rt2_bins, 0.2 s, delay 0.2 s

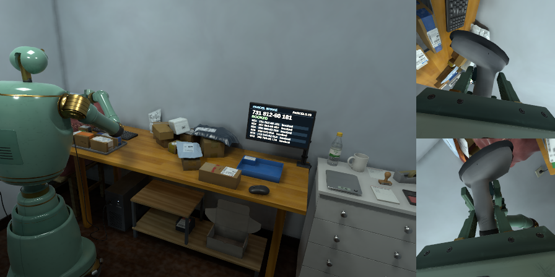R 554 49 318, 24 94 -24, -48 -10 -87, 36. L 594 58 295, 53 -82 -22, 50 8 86, 52. Base. Camera -1092 -1000 786, 93 9 -37, 12 -99 6

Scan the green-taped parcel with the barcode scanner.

0 128 137 128 128 128 105 194 128 133 128 128 128 104 135 128 128 128
